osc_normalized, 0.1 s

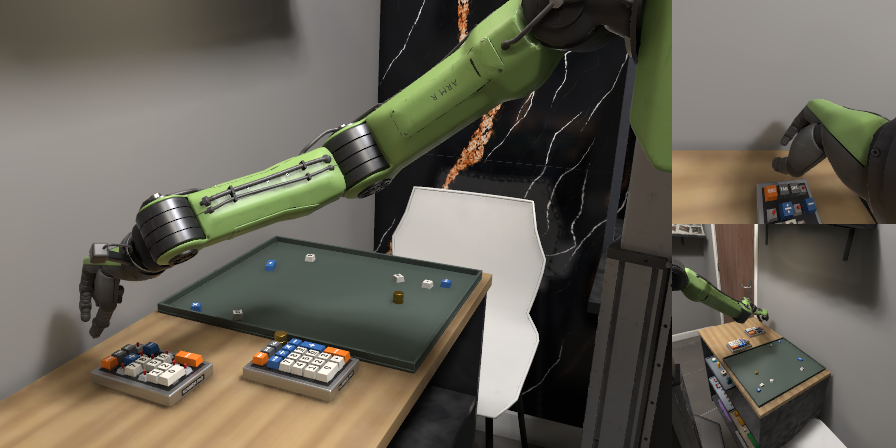R 404 -684 80, 20 -27 -94, -27 -94 21, 12, tips 15 27 124, 15 66 126, 6 44 74, -10 41 66. Base. Camera 886 102 500, -76 -57 -31, -60 80 1

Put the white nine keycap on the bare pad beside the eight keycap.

[0.006, -0.004, 0.002, -0.028, 0.027, 0.097, 0.76, 0.000, 0.000, 0.000, 0.000, 0.000, 0.000, 0.000, 0.000, 0.000, 0.000, 0.000, 0.000, 0.000, 0.000, 0.000]
